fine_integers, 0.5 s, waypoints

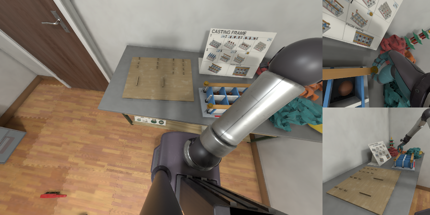R 532 -388 119, -2 1 -100, 90 -43 -2, 20, tips 15 30 124, 24 64 125, 6 65 125, -10 42 56, -22 41 51. Base. Camera 4 161 672, 44 6 -90, 14 -99 0
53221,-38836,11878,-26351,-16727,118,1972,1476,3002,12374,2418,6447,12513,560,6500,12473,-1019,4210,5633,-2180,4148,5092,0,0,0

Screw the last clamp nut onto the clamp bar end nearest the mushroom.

53424,-38678,12260,-31253,-3058,24,510,1703,4042,12090,2278,5951,12364,585,6026,12330,-1036,4222,5630,-2140,4148,5075,-2,8,0
